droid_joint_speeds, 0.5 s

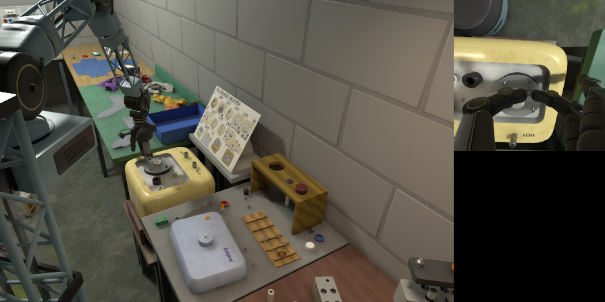R joints -11 72 -8 91 18 19 -50, 722 12 59, 0 0 -100, 74 67 0, 7, tips 0 -17 158, 30 100 173, 0 14 160, -30 100 173. Torso joints 819. Camera -456 -643 878, 83 19 -52, 23 -97 0

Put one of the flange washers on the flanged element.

[0.00, 0.02, 0.00, -0.02, 0.00, 0.01, 0.00, 1.00, 0.000, 0.000, 0.000, 0.000, 0.000, 0.000, 0.000, 0.000, 0.000, 0.000, 0.000, 0.000, 0.000]
